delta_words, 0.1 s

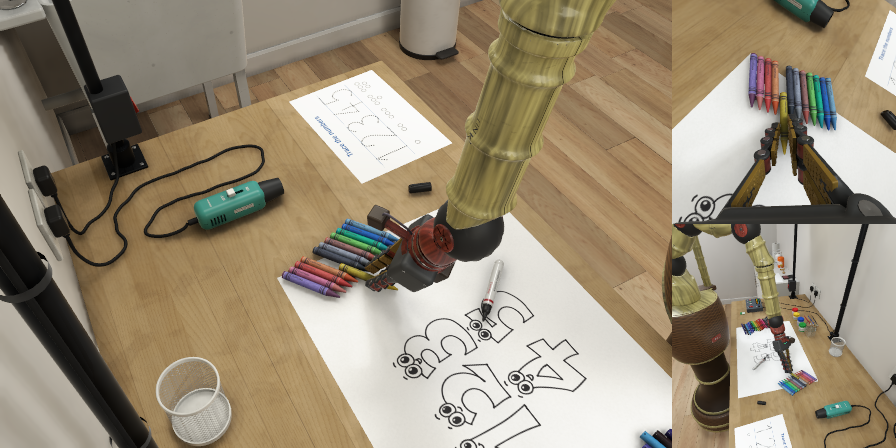R 32 809 609, -37 85 39, 45 -20 87, 12. Camera 835, -3 74 67, 100 4 0

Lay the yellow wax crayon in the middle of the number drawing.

R right 0 close 5
